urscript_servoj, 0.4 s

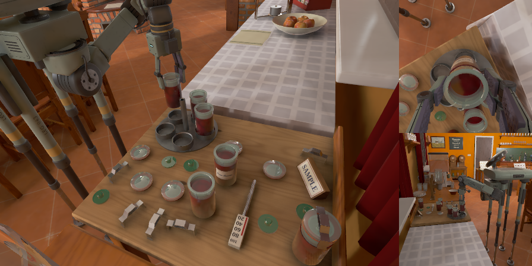R joints -89 108 57 127 -125 -103 -18, 519 101 162, 0 0 -100, 49 87 0, 57. Torso joints 540. Base. Camera 888 -457 504, -34 67 -66, 91 40 -7
servoj([-1.5498, 1.8881, 1.0035, 2.2137, -2.1746, -1.7955, -0.3191])
rq_move(133)
set_torso([0.540])
set_base([0.000, 0.000, 0.0000])

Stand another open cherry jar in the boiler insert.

servoj([-1.5646, 1.8594, 1.0617, 2.2715, -2.1239, -1.7433, -0.3230])
rq_move(145)
set_base([0.000, 0.000, 0.0001])
